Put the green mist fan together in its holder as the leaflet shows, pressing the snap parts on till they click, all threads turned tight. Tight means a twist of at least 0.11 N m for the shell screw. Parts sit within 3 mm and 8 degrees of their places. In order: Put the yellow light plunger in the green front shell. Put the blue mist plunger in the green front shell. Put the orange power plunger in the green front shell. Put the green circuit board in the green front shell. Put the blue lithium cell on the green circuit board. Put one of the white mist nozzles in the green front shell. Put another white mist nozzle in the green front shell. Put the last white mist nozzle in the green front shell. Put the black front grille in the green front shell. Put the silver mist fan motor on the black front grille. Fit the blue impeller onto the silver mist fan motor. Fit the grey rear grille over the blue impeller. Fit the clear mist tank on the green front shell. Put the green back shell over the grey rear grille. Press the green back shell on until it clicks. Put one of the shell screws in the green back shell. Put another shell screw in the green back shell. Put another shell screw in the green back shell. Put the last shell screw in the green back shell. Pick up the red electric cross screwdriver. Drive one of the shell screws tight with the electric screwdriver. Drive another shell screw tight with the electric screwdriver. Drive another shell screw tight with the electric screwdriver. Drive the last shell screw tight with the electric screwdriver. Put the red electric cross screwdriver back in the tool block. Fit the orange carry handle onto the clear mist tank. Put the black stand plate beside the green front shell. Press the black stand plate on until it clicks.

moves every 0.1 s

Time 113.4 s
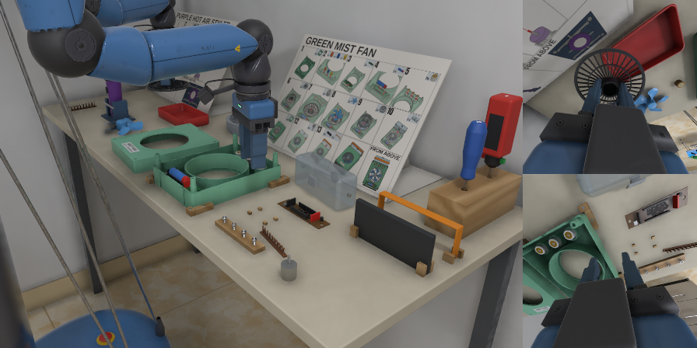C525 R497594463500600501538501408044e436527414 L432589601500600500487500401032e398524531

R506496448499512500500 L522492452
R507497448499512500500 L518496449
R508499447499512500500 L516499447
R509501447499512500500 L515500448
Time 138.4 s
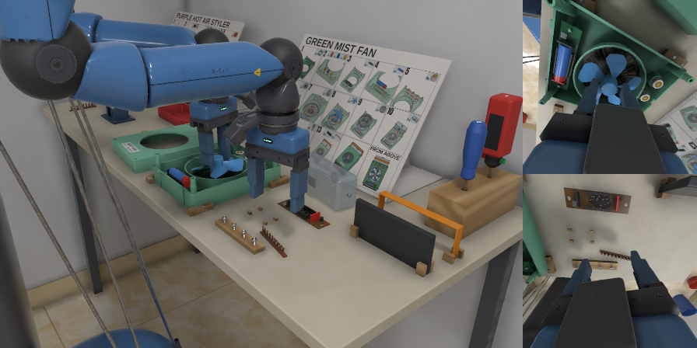C525 R507597429500600499579500439074e441527386 L477601483500600500560500580042e399527489

L500491500
L500483500500501500500
L501483501500504500500
L501487503500507500500
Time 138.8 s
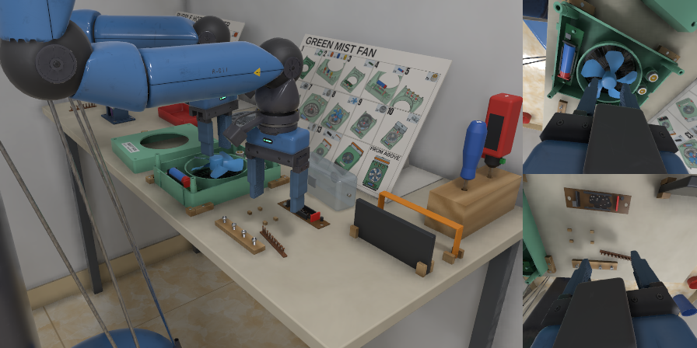C525 R507597429500600499579500439074e441527386 L477594483500600500564500577042e398527489

L501489506500509500500
L502491508500510500500
L502493511500510500500
L503494515500511500500
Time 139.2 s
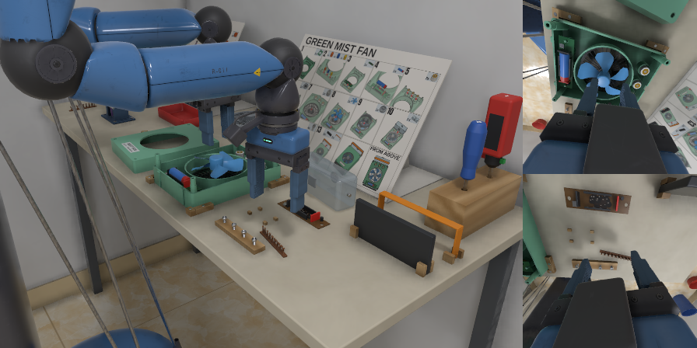C525 R507597429500600499579500439074e441527386 L478591487501600500575500566042e398527489

L503496519500514501500
L504497522500517501512
L505499524500518500500
L505500525501518500500
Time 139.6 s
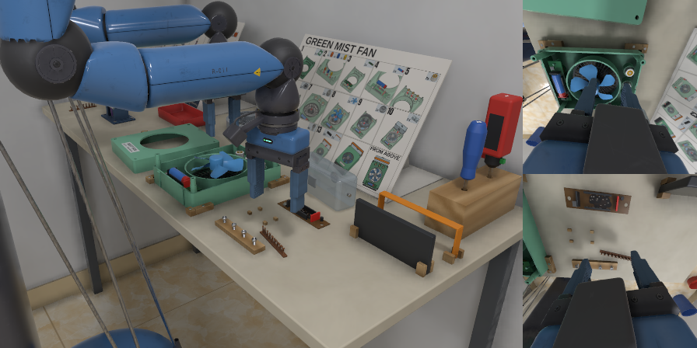C525 R508597429500600499579500439074e441527386 L480590497500600499589501545053e400527488

L505500526501519500500
L505500526500519500500
L504500526500519500500
L504499525501519500500
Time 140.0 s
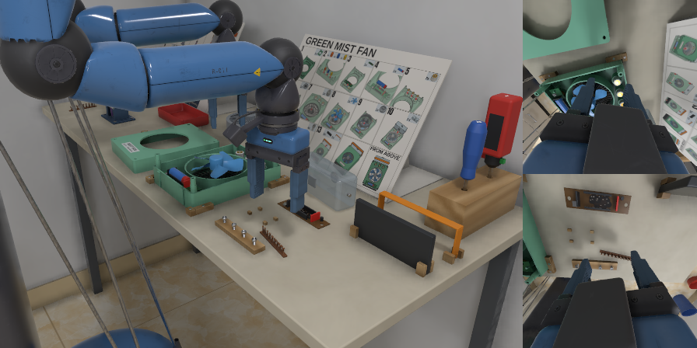C525 R507597429500600499579500439074e441527386 L482590509500600499599500517054e404527489

L505499525501519500500
L505499525500518500500
L505499526500518500500
L504500526501519500500
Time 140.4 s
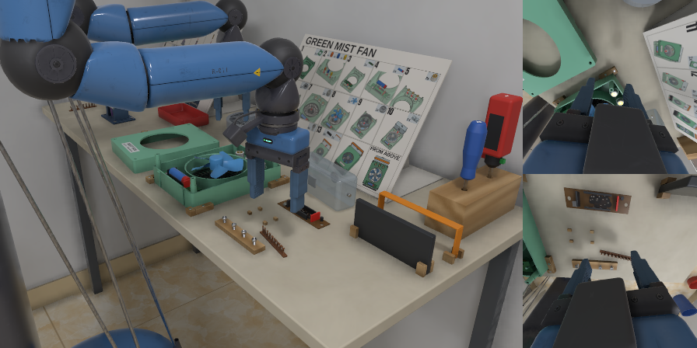C525 R507597429500600499579500439074e441527386 L484590520500600499599500488054e410527491

L505499525501519500500
L505499525500519500500
L505499526500519500500
L504499526501518500500
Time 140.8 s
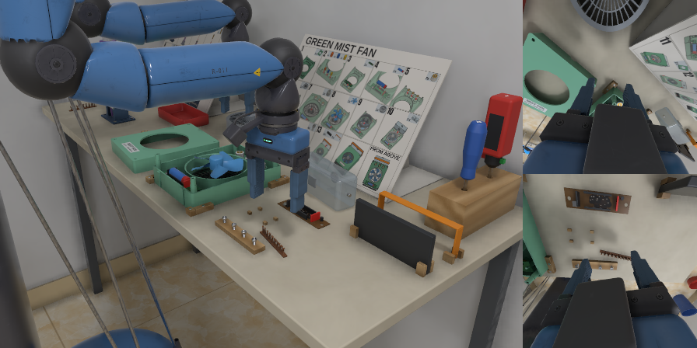C525 R507597429500600499579500439074e441527386 L486589532500600500592500460054e415526495

L504500525501518500500
L505500525500519500500
L505500525500519500500
L505500526500518500500
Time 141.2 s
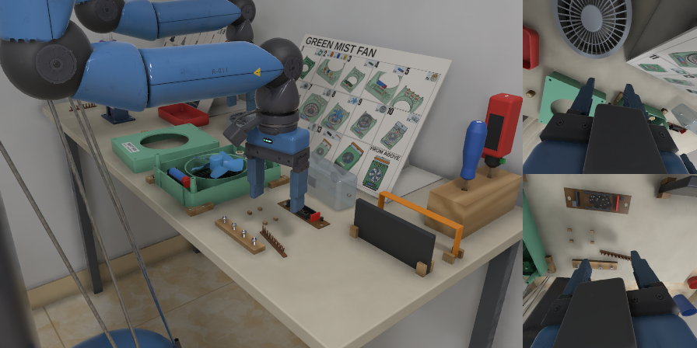C525 R507597429500600499579500439074e441527386 L488590543500600500576500435054e421525500

L505500526500518500500
L504501525501519500500
L504502525501519500500
L505503525500519500500
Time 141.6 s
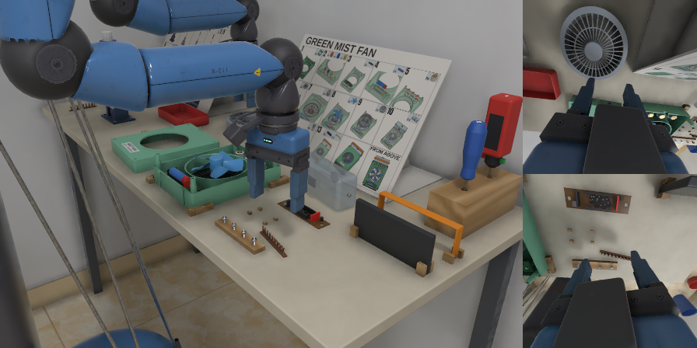C525 R507597429500600499579500439074e441527386 L491590555500600500555500416054e427523506

L505504525500518499500
L504505524500517499500
L503506520501516500500
L503507516501514500500
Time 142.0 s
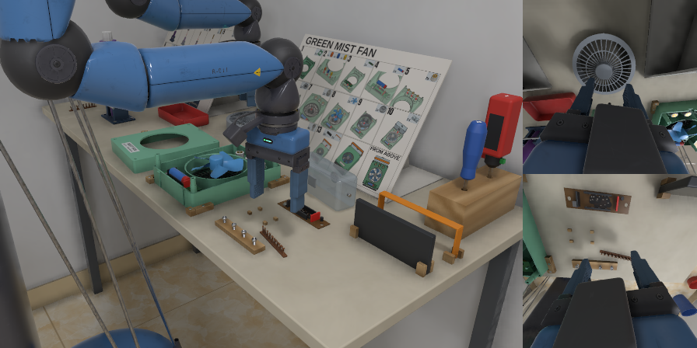C525 R508597429500600499579500439074e441527386 L492593564500600500531500405054e432519513

L503509513500512500500
L502509510500510500500
L501510506500509500500
L500509504501508500500
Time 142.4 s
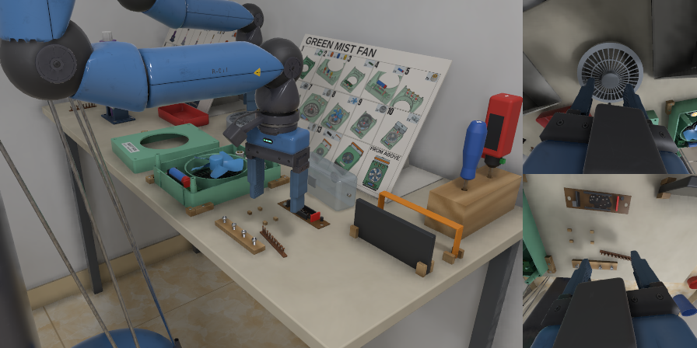C525 R508597429500600499579500439074e441527386 L493598568500600500516500401054e436516517

L500505502501505500500
L500501500
hold
hold
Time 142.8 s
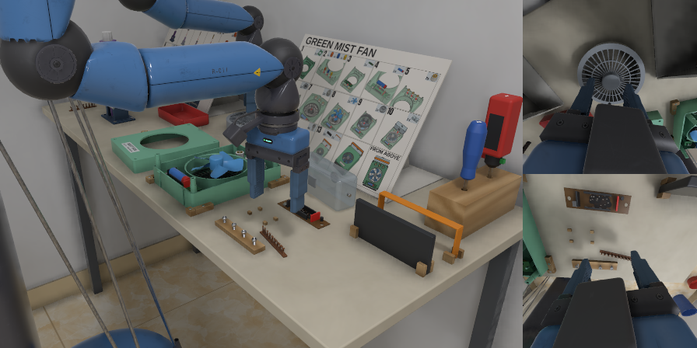C525 R507597429500600499579500439074e441527386 L493599568500600500513500401054e436516518

L501511499
L501520498499499500500
L500515498
L500506499
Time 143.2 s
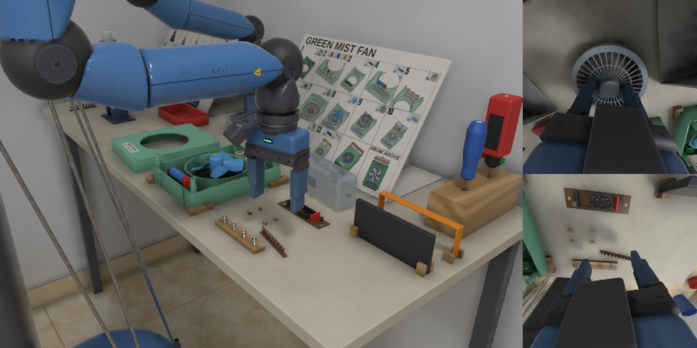C525 R508597429500600499579500439074e441527386 L493605568500600499514499401054e438515519

hold
L500500500
L500500500500500500471
hold
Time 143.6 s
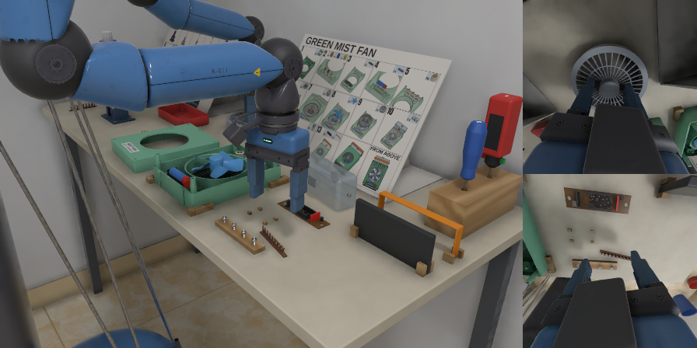C525 R507597429500600499579500439074e441527386 L493605568500600499514499401054e438514520

hold
hold
hold
hold
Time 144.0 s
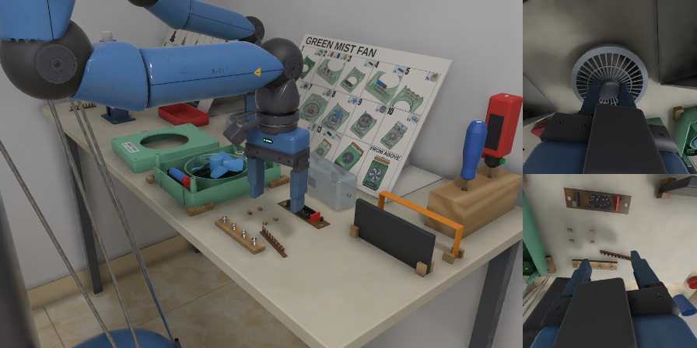C525 R508597429500600499579500439074e441527386 L493605568500600499514499401034e439514520

L499499500
L500495500
L499490499
L496486495
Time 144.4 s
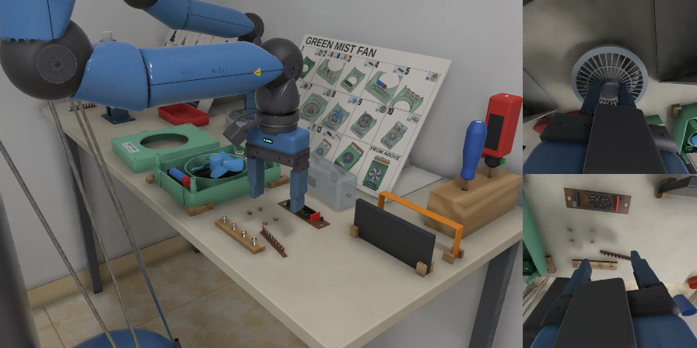C525 R508597429500600499579500439074e441527386 L493602568500600500514500401034e437515519

L490482490
L483478480
L477475470
L476475464500500500500
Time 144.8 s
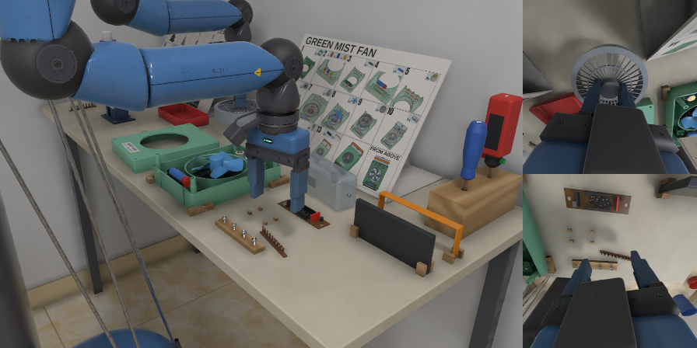C525 R508597429500600499579500439074e441527386 L485592557500600500514500401034e426522508

L478477460
L483479456
L489481454
L495484452
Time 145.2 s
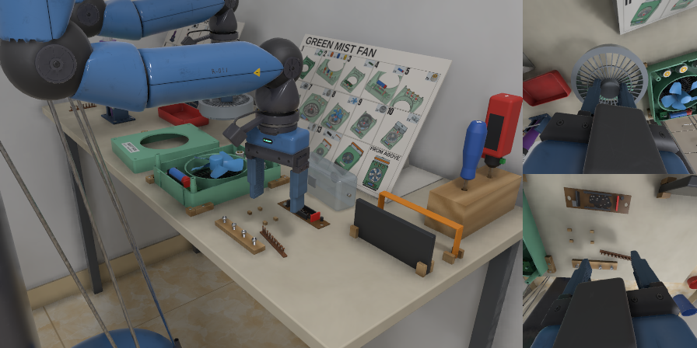C525 R507597429500600499579500439074e441527386 L479583538500600500514500401034e413526495

L499487450
L501491449
L502495449
L503500448
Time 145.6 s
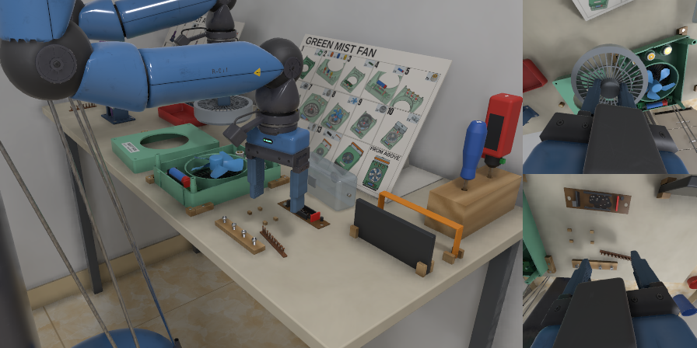C525 R507597429500600499579500439074e441527386 L479579516500600500514500401034e405527489

L502503448
L499507449
L498510450
L497513453
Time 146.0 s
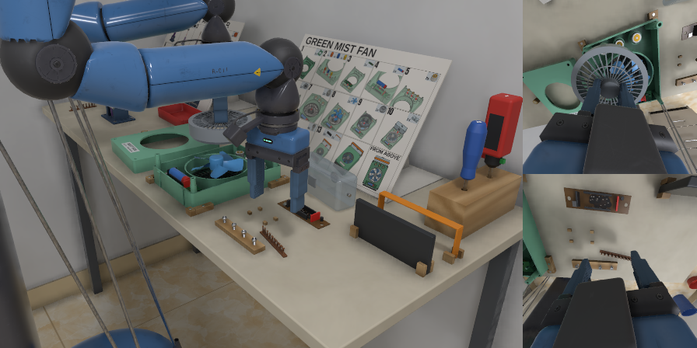C525 R507597429500600499579500439074e441527386 L479582494500600501514501401034e399527488

L496515458
L497515471
L498513484
L499509492
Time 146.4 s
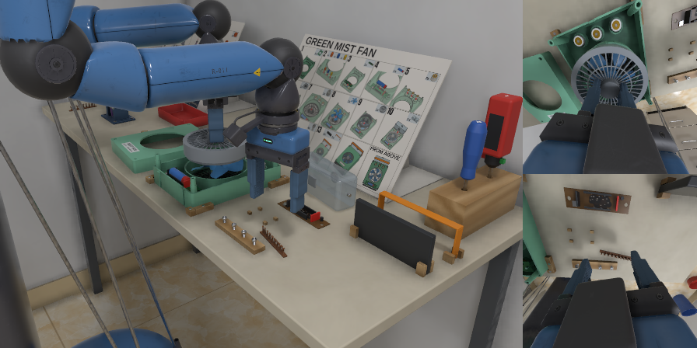C525 R507597429500600499579500439074e441527386 L477589483500600500514500401034e398527489

hold
hold
hold
L500503500500501500500
L500507500
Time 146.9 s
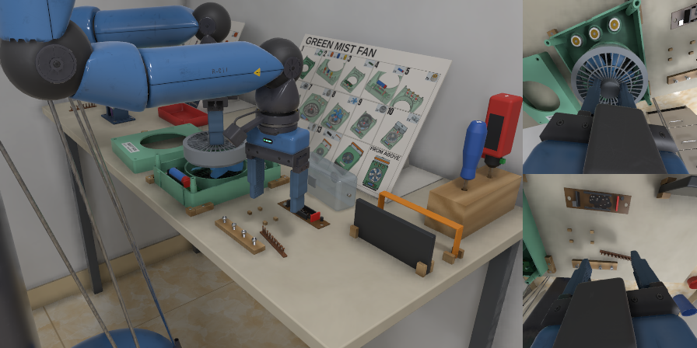C525 R507597429500600499579500439074e441527386 L477589482500600500513500401034e398527489

L500512501
L500515501
L499514500
L499510499
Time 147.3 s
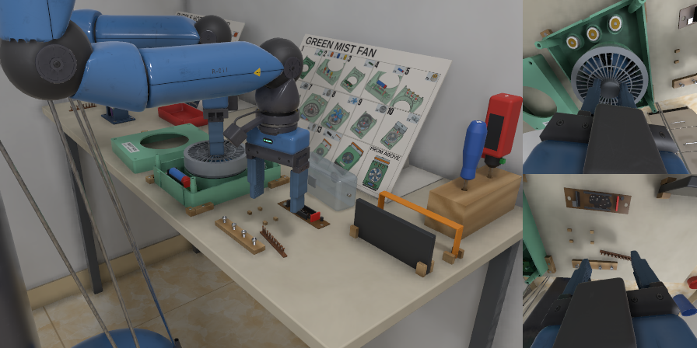C525 R508597429500600499579500439074e441527386 L477595483500600500513500401034e398527489

L500505500
hold
hold
hold
L500507500
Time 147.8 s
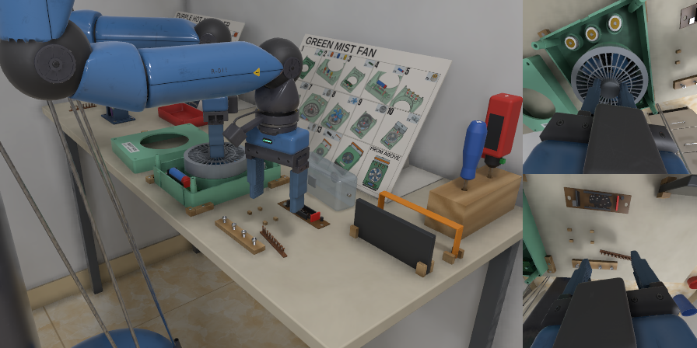C525 R507597429500600499579500439074e441527386 L477596482500600499513499401034e399527489

L499511500
L499512500
L500512500
hold
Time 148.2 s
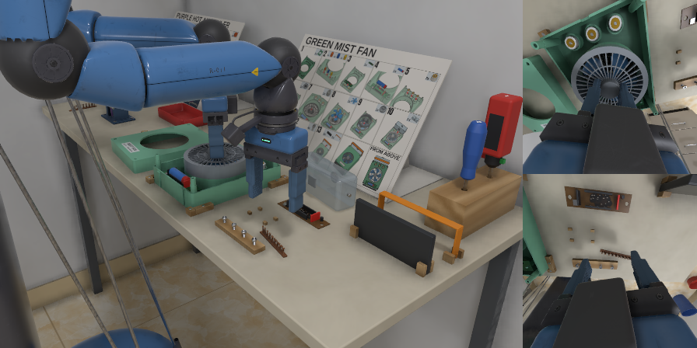C525 R507597429500600500580499439074e441527386 L477597483501600500513500401034e399527489

L500511500
L500507500
L500502500
hold
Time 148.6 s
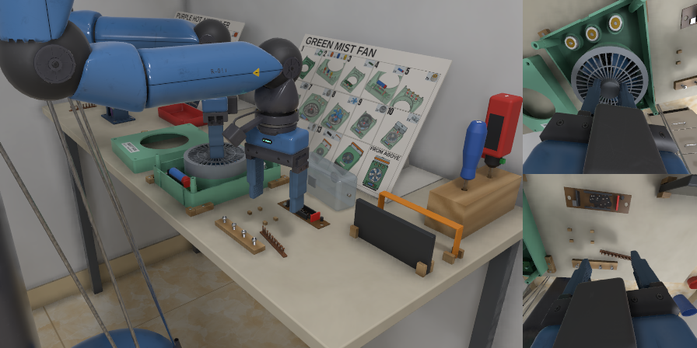C525 R507597429500600499579500439074e441527386 L477597483500600500513500401034e398527489

L500501500
hold
hold
L500501500500500500514
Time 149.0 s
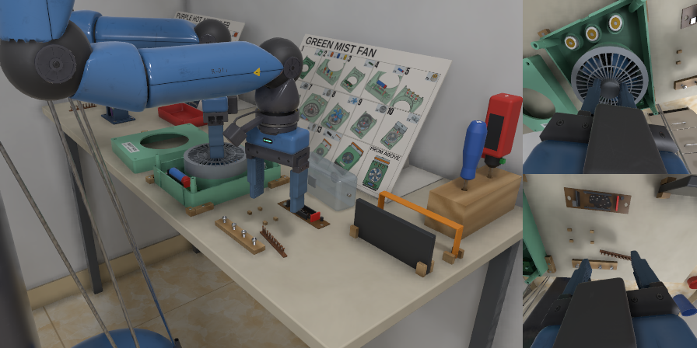C525 R507597429500600499579500439074e441527386 L477597483500600500513500401034e398527489

hold
hold
hold
L500501500
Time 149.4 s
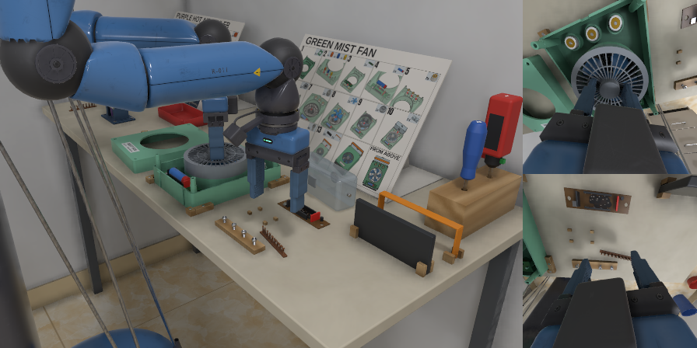C525 R507597429500600499579500439074e441527386 L477597483500600500513500401048e398527489

hold
R506499498500498500500 L500495500
R515499494500495500500 L500484500
R526497489500492500500 L502479501
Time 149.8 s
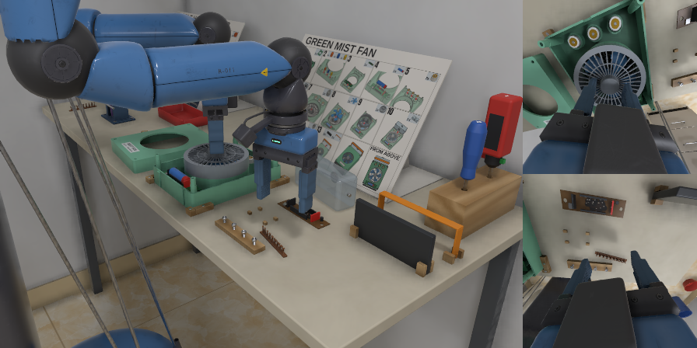C525 R512596427500600500583500444074e442527387 L477592483500600500513500401048e398527489

R535494486500488500500 L507481503
R540490484500486500500 L515483506
R542488483500486500500 L523485509
R539486485500487500500 L528488512500500500496
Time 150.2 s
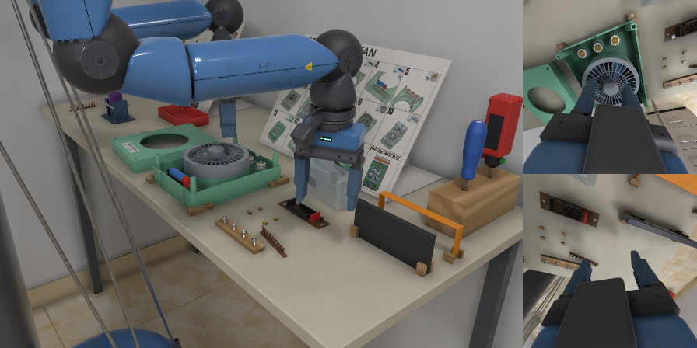C525 R530592420500600500592500462074e453527392 L485585486500600500513500401048e404527489

R532484487499488500500 L529491513
R523486490499491500500 L523497510
R514493494500494499500 L512505505
R507498497500496499500 L504507502
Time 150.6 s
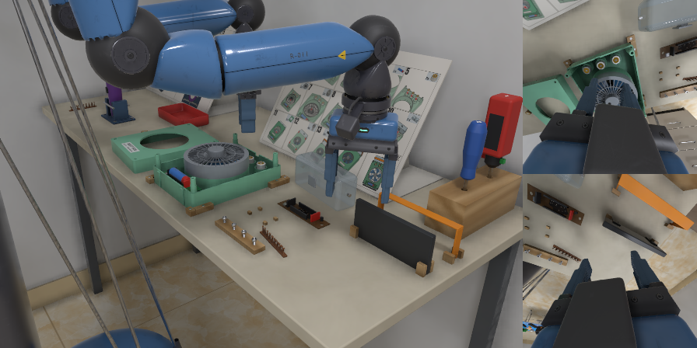C525 R539587416500600500597500474074e462526394 L493585489500600500513500401044e413527489

L500504501
hold
hold
hold
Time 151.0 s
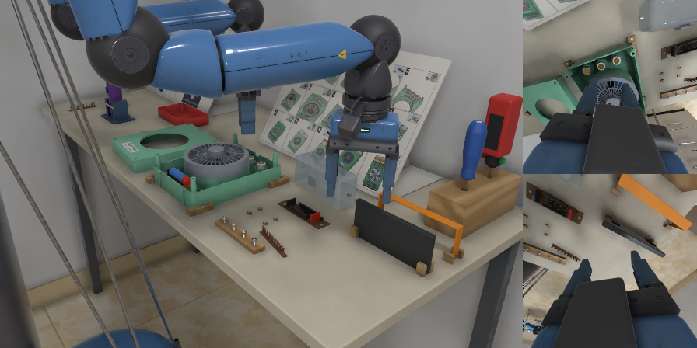C525 R539587416500600500597500475074e462526394 L493586490500600500513500401044e413527489

B500498504
B499493516
R500500500 B498486531
B497479546
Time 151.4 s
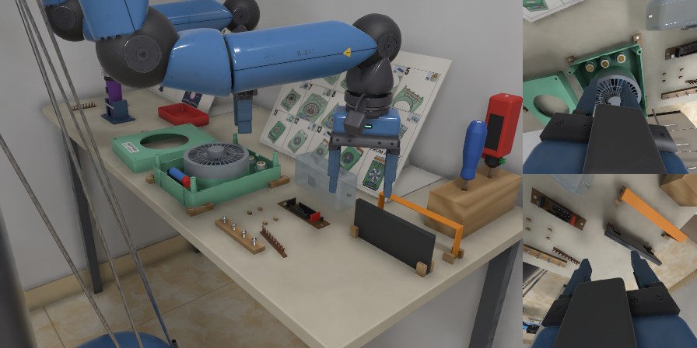C525 R541587421500600500598500481074e465526394 L490586492500600500520500402044e411527486

B496473557
B496470564
B496470566
B497471564
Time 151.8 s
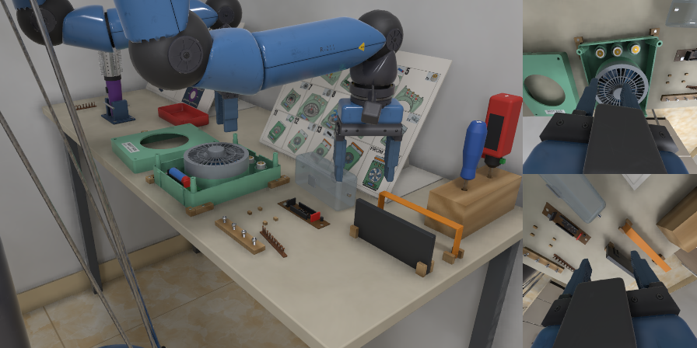C525 R545587434500600500600500501074e475526394 L481586493500600500539500408044e405527474

B497474558
L500500501 B497479547
B498486532
B499493517
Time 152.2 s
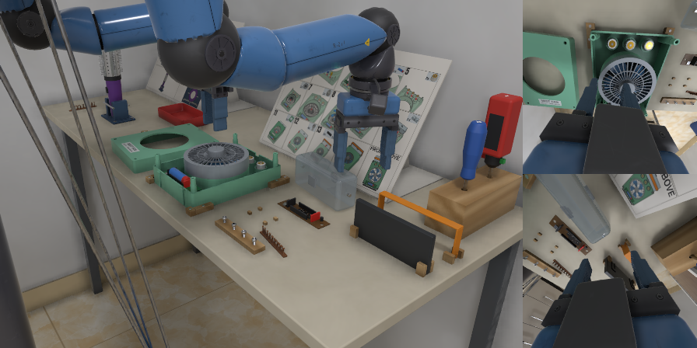C525 R546588444500600500599500514074e483526395 L476586495500600500550500413044e402527464

B498497510
B495493518
B492487534
B488481548
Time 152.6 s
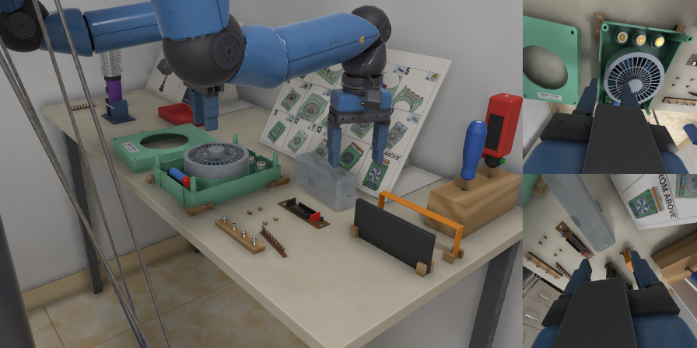C525 R543587451500600500598500521074e484526395 L469586495500600500557500418044e399527459

B486476558
B485473564
B485474566
B485476563
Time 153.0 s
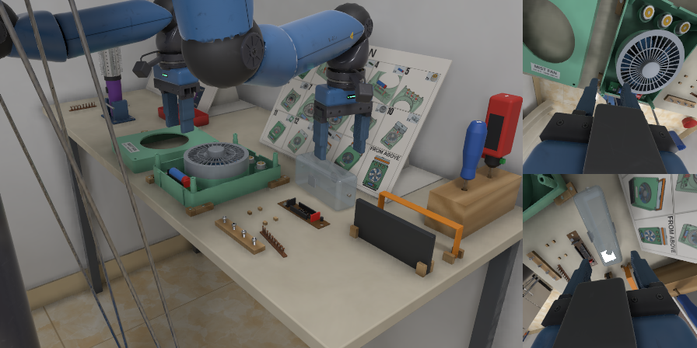C525 R537587461500600500592500540074e490526396 L456585490500600500572500430044e394527442

B487478556
B490483544
B494489529
B497495513
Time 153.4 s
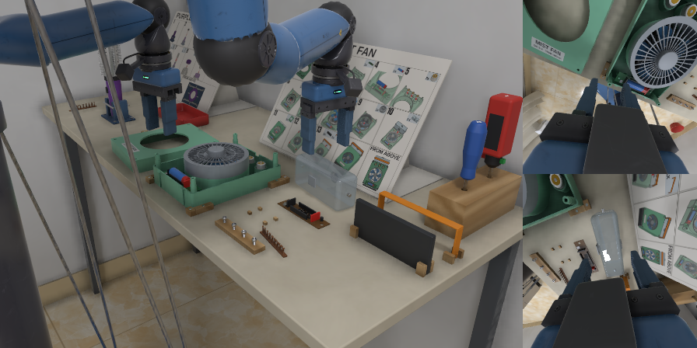C525 R532587467500600500586500551074e493526398 L448585487500600500579500439044e392527430

hold
hold
hold
hold
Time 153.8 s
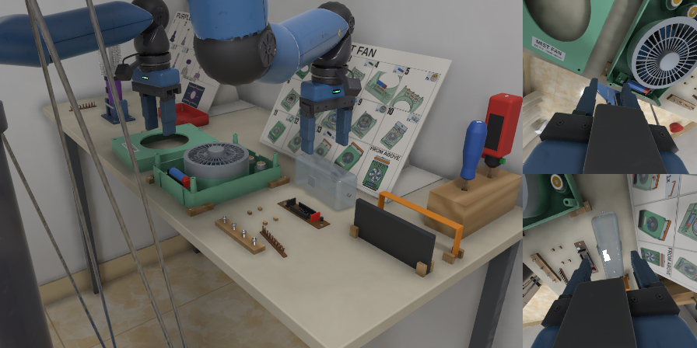C525 R532587468500600500586500551074e493526398 L448586487500600500579500439044e392527430

hold
R502512498
R502524498
R501528499
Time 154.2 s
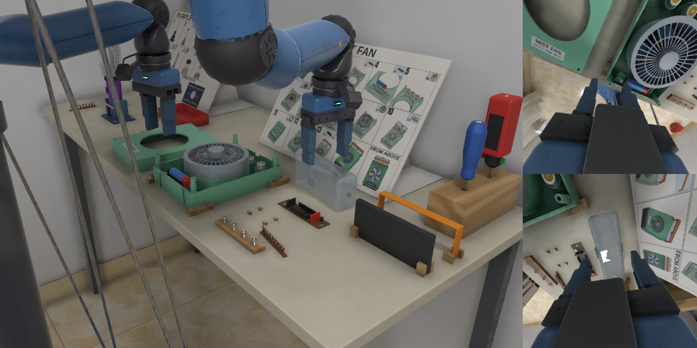C525 R533594467500600500586500551074e493526398 L448586487500600500579500439044e392527430

R501525500
R501516500
R500507500
hold
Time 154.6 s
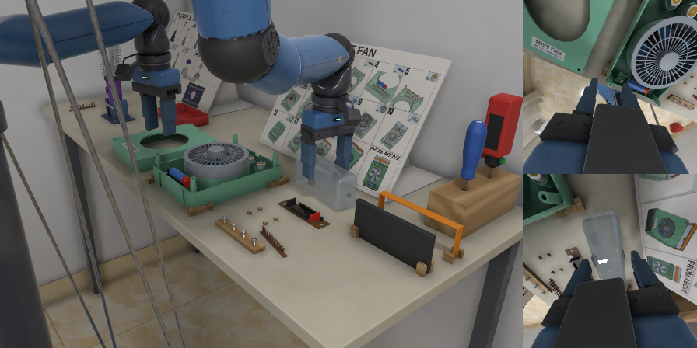C525 R533601467500600500586500551074e494525399 L448586487500600500579500439044e392527430

hold
R500500499500500500464
hold
R500500500
hold
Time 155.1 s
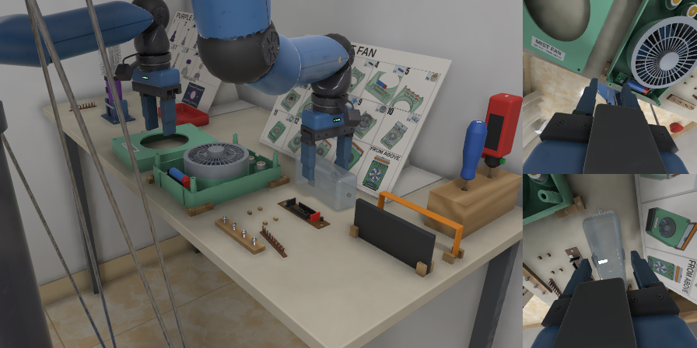C525 R533601467500600500586500551068e494526399 L448586487500600500579500439044e392527430

hold
hold
hold
hold
R500499500 L500500502
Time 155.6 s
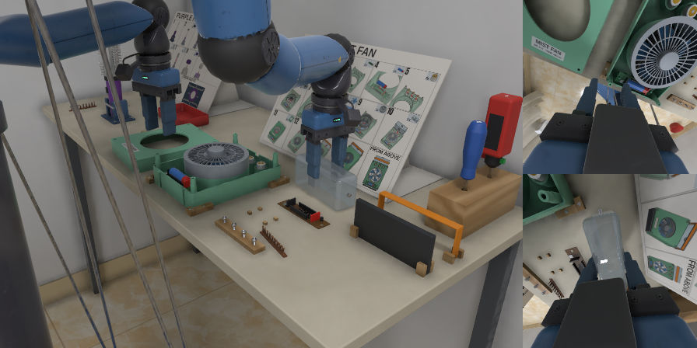C525 R533601467500600500586500551049e494526399 L448586487500600500579500439044e392527430

R500495500 L501503510500504500500
R499490501 L502508521500508500500
R498485505 L503513531500511500500
R497480513500499500500 L504517538500513500500
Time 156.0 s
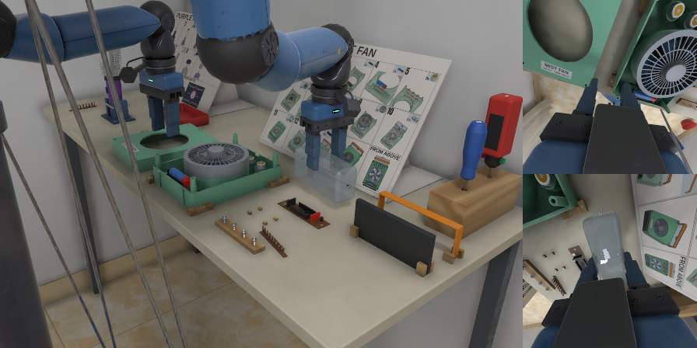C525 R532596468500600500586500551049e494526399 L449590497500600500571500429044e396526435

R495480526500498501500 L504521538500514500500
R491483538500497501500 L503524533501513500500
R486488544500496500500 L502522523501511500500
R480493545500496500500 L501518513501508500500
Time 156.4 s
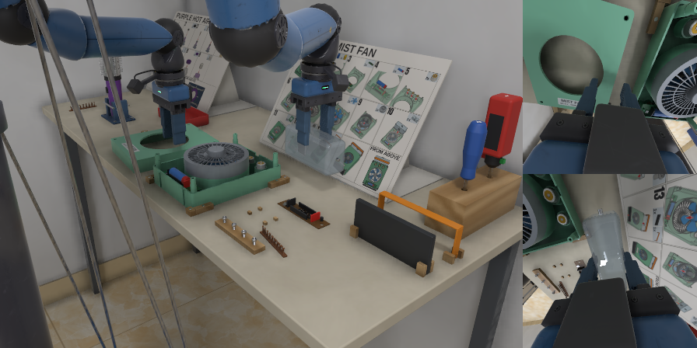C525 R528589485500600500583500555049e497523410 L450600510500600500556500417044e404522447

R472498541500496500500 L500510505
R466503535501496500500 L499502501500501500500
R463507529501497500500
R465509524501497500500
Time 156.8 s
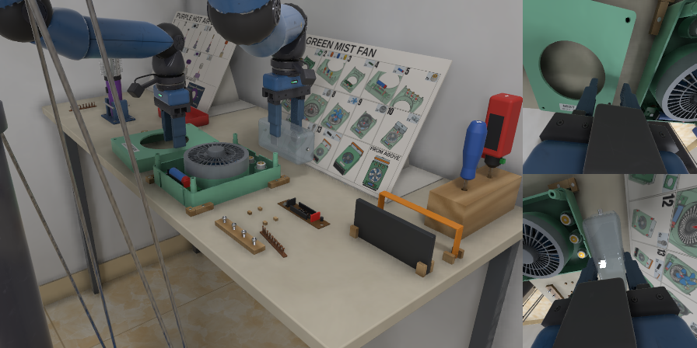C525 R513591500500600500580500559049e495518423 L450602511500600500555500416044e405521449

R474511517
R483511510500499501500
R492507504
hold
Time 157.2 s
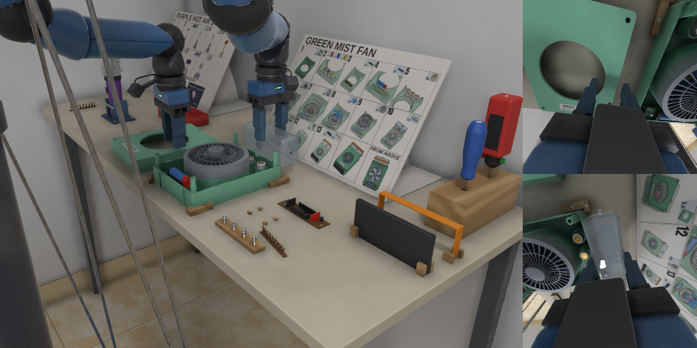C525 R506595504500600500579500561049e493515428 L450602511500600500555500416044e405521449

hold
hold
R500499500
hold
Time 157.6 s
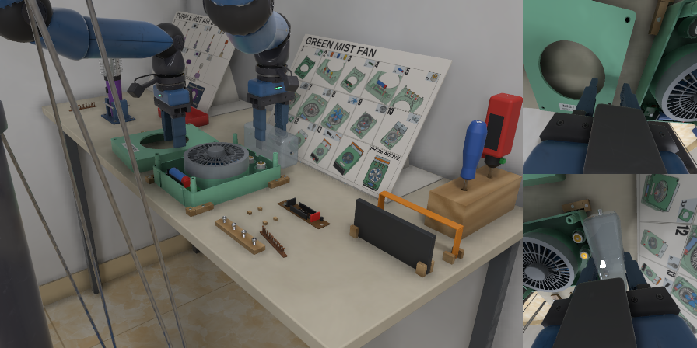C525 R506595504500600500579500561049e493515428 L450602511500600500555500416044e405521449

hold
R500499501
hold
hold
hold
